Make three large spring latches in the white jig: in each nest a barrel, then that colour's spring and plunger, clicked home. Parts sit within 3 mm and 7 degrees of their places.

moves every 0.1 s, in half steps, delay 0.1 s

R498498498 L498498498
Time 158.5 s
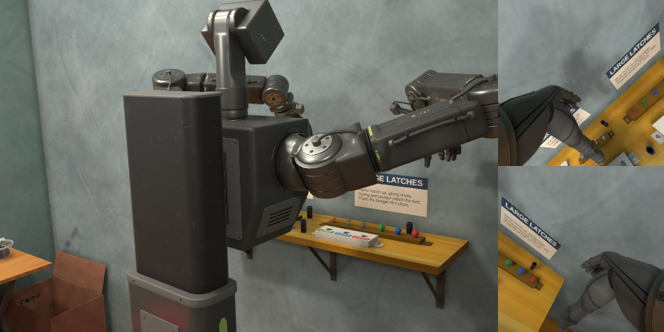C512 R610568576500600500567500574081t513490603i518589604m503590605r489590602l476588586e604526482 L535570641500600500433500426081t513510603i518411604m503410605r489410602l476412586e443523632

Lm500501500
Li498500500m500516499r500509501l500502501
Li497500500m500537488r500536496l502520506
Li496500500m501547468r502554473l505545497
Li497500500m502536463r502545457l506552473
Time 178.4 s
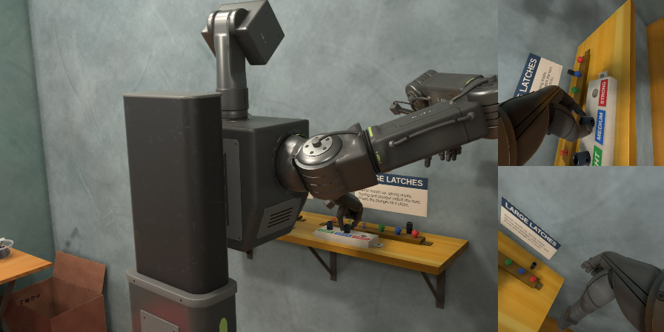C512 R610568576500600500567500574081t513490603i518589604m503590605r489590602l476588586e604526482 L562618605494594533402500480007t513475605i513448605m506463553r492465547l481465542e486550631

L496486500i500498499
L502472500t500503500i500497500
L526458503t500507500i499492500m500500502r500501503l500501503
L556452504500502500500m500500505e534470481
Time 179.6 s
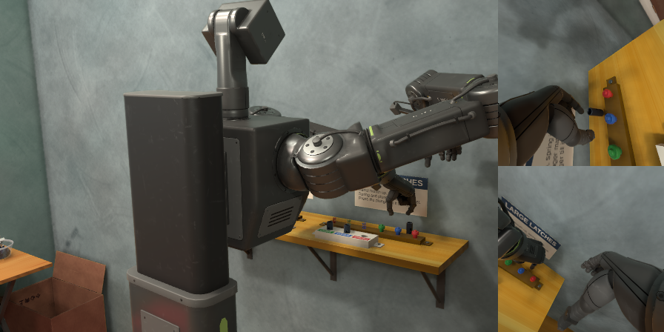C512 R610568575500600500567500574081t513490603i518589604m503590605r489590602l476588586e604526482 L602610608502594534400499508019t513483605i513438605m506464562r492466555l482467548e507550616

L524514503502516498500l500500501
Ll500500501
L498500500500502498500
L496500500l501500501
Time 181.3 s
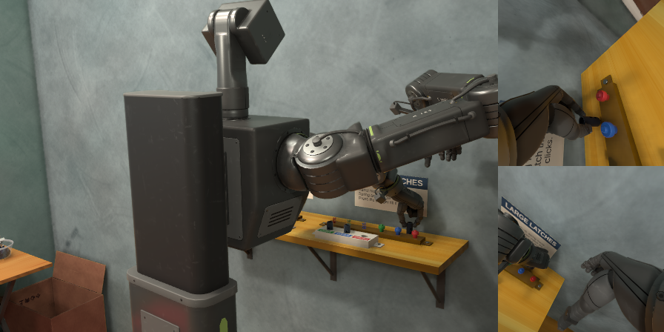C512 R610568575500600500567500574081t513490603i518589604m503590605r489590602l476588586e604526482 L605618609505594534401500515005t512473605i513447606m506464562r492466555l482467550e509556614

Lt502488495i502512495m500500497l500500498
Lr500500497
Lt501487496i502512496m500500497l501500498
L496498500t500491498i501508498m500500497r500500498l501500498
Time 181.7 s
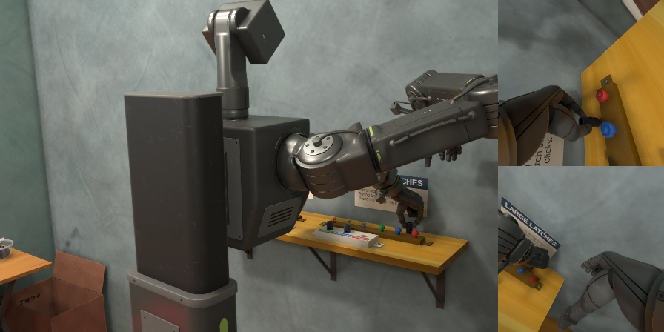C512 R610568576500600500567500574081t513490603i518589604m503590605r489590602l476588586e604526482 L605619609505594534401500515004t513473604i513449605m506464559r492467552l482467548e509556614

Lt500494499i500505499r500500498
L496498502m500500498r500500498l500500498
Lm500499498r500499498
Lm500499499l500499499
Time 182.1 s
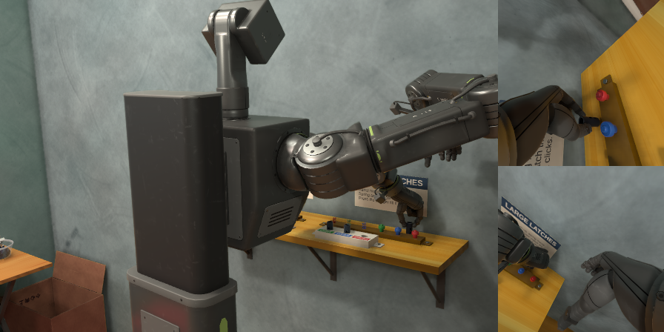C512 R610568575500600500567500574081t513490603i518589604m503590605r489590602l476588586e604526482 L605618609505594534401500515005t512473605i513448605m506463556r492466550l482466545e509556614

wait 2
L496488500
L494476497e500482502
L479454494
L459442486
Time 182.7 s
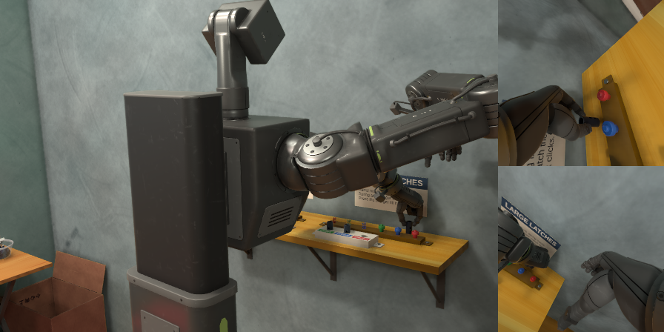C512 R610568576500600500567500574081t513490603i518589604m503590605r489590602l476588586e604526482 L605616609505594534401500515005t512473605i513448605m506463556r492466550l482466545e508553615

L428440474498500500500
L403452466t501493498i501508498r499499500
L384470458t501491498i501509498e428464553
L378488455t501490497i501510497m500500499r500499499l500499499e433476545
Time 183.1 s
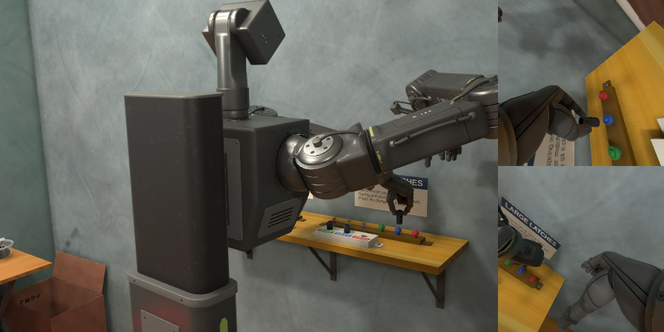C512 R610568575500600500567500574081t513490603i518589604m503590605r489590602l476588586e604526482 L592607605506594534401501515005t512473605i513448605m506463556r492465550l482466545e498546623

L388508458t502489497i502511497m500500498r500499498e442490536
L405522466t502488496i502512496l500500498
L434528477m500500498l500500499
L461528486t501487496i502512496r500499499l500500499
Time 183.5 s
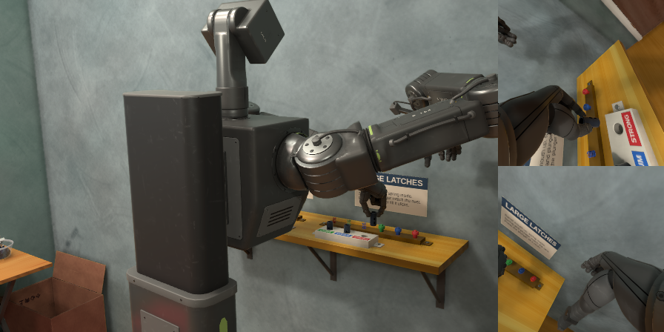C512 R610568575500600500567500574081t513490603i518589604m503590605r489590602l476588586e604526482 L575608598506594534401501515004t513472605i513448606m506463554r492464548l482465544e489546629

L481520492t501488496
Lt500491497i501509497
Lt500495498i500506498m500500501
Lm500500502r500501501l500500501
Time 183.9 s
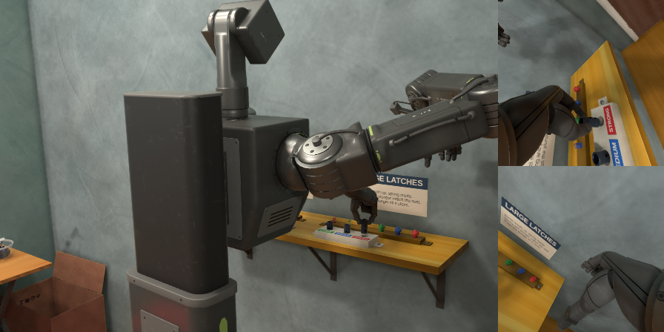C512 R610568576500600500567500574081t513490603i518589604m503590605r489590602l476588586e604526482 L571612597505594533401500515005t513473604i513448605m506463553r492464547l482465543e488547629

L498498500500502500500r500501502l500501502
Lm500500502
hold
hold
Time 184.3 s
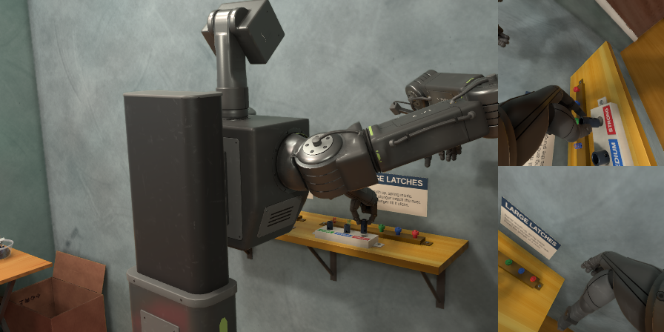C512 R610568576500600500567500574081t513490603i518589604m503590605r489590602l476588586e604526482 L571612597505594533401500516005t513473604i513448605m506463555r492465549l482466545e488547629

L498502498
L500504496498500500500
L502508496496500500500
L502510498
L500512500
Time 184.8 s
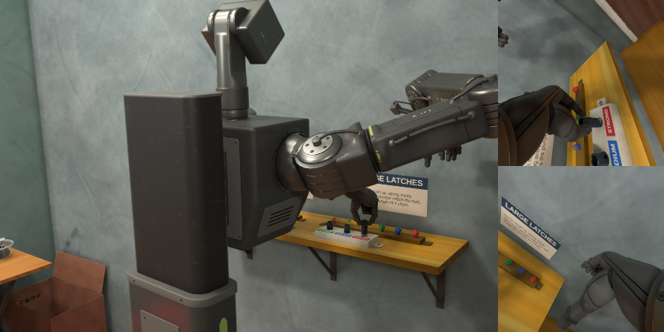C512 R610568575500600500567500574081t513490603i518589604m503590605r489590602l476588586e604526482 L572613596505595532401500516005t513473604i513448605m506463555r492465549l482466545e489548629

L498510500
L496510500
L496510500
L498510500
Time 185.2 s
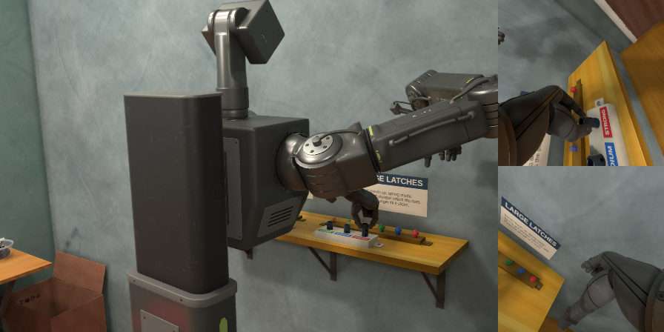C512 R610568576500600500567500574081t513490603i518589604m503590605r489590602l476588586e604526482 L572615596505595532401500516005t513473604i513448605m506463555r492465549l482466545e489550629

L498510500
L498510500
L498512500
L498508500
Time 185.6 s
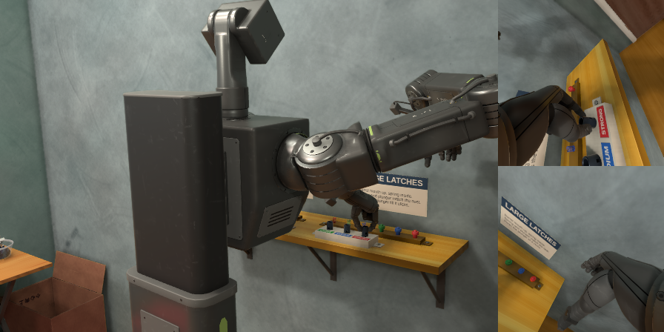C512 R610568576500600500567500574081t513490603i518589604m503590605r489590602l476588586e604526482 L572617596505595532401500516005t513473604i513448605m506463555r492465549l482466545e489551629

hold
Lt501493498i501506498
Lt502491498i501507498
Li501508498m500500499r500500499l501499499
